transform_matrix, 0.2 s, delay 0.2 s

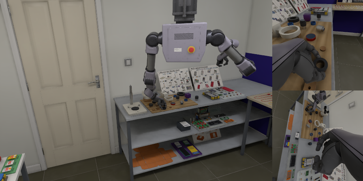R 458 -353 1213, 34 -25 -91, 11 97 -23, 4, tips 15 33 108, 22 60 109, 5 44 74, -11 40 66, -27 38 59. L 369 181 802, -33 -43 -84, -85 52 7, 24, tips 15 -18 124, 23 -71 125, 5 -43 71, -11 -40 63, -27 -38 57. Base. Camera -1480 -14 1639, 92 23 -33, 23 -97 -5
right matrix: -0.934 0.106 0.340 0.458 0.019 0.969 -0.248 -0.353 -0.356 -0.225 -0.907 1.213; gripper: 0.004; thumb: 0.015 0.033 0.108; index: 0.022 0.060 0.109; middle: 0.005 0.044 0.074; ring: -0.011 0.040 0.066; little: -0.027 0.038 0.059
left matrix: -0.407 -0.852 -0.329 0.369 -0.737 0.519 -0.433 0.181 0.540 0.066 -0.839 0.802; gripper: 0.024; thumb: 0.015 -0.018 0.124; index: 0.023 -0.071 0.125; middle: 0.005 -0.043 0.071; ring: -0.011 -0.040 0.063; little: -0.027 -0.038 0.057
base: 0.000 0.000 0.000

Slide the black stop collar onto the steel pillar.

right matrix: -0.934 0.106 0.340 0.458 0.019 0.969 -0.248 -0.353 -0.356 -0.225 -0.907 1.212; thumb: 0.015 0.032 0.109; index: 0.022 0.061 0.109; ring: -0.012 0.040 0.065
left matrix: -0.407 -0.852 -0.329 0.369 -0.737 0.519 -0.434 0.181 0.540 0.066 -0.839 0.807; gripper: 0.009; thumb: 0.016 -0.030 0.123; index: 0.022 -0.059 0.123; middle: 0.005 -0.043 0.067; ring: -0.011 -0.040 0.059; little: -0.027 -0.038 0.055
